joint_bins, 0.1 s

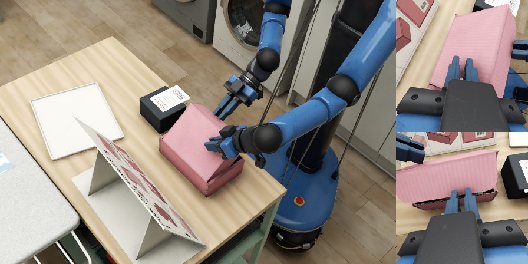R joints -37 -7 109 -35 -58 43, 514 -29 993, 83 0 -56, 1 -100 0, 13. L joints -1 27 73 45 -90 -75, 626 54 1011, 13 -70 -70, -98 -18 0, 13. Torso joints 786. Base. Camera 1276 627 2072, -46 -45 -76, -75 66 7

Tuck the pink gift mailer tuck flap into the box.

130 130 123 128 131 129 35 128 128 128 128 128 128 35 128 128 128 128
